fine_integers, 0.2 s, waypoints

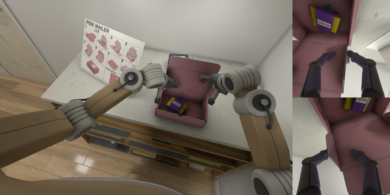R 567 -131 179, 61 9 -79, 22 93 28, 48, tips 0 -32 146, 0 32 147. L 552 52 135, 59 -16 -79, 4 99 -17, 29, tips 0 23 147, 0 -22 147. Base. Head 16 53. Camera 89 20 652, 57 17 -80, 27 -96 0
56688,-13078,17860,4040,24658,2682,4777,0,-3215,14570,0,3222,14693,55220,5195,13532,-251,24954,-2247,2892,0,2327,14672,0,-2224,14678,0,0,0,2784,9267

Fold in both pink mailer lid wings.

56713,-13090,17671,4033,24659,2686,4480,0,-2955,14575,0,3239,14698,55291,5549,13472,-259,24953,-2248,2278,0,2166,14637,0,-1723,14678,7,-11,-2,2758,9265
